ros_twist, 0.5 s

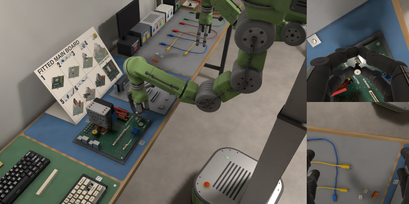R 479 -236 160, 0 0 -100, -34 94 0, 126, tips 18 -74 147, 18 74 147, -18 74 147, -18 -74 147. L 453 336 53, 0 -2 -100, -95 32 -1, 0, tips 18 7 146, 18 -6 146, -18 -12 147, -18 12 147. Base. Camera -148 957 930, 46 -56 -69, -78 -63 -2

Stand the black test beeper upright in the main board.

right_twist: {linear: {x: 0.000, y: 0.000, z: 0.000}, angular: {x: 0.00, y: 0.00, z: 0.00}}
right_gripper: {position: 0.126}
right_thumb: {thumb_x: 0.000, thumb_y: 0.000, thumb_z: 0.000}
right_index: {index_x: 0.000, index_y: 0.000, index_z: 0.000}
right_middle: {middle_x: 0.000, middle_y: 0.000, middle_z: 0.000}
right_ring: {ring_x: 0.000, ring_y: 0.000, ring_z: 0.000}
left_twist: {linear: {x: 0.001, y: 0.002, z: -0.007}, angular: {x: 0.00, y: 0.00, z: 0.00}}
left_gripper: {position: 0.000}
left_thumb: {thumb_x: 0.000, thumb_y: 0.000, thumb_z: 0.000}
left_index: {index_x: 0.000, index_y: 0.000, index_z: 0.000}
left_middle: {middle_x: 0.000, middle_y: 0.000, middle_z: 0.000}
left_ring: {ring_x: 0.000, ring_y: 0.000, ring_z: 0.000}
cmd_vel: {linear: {x: 0.000, y: 0.000}, angular: {z: 0.000}}
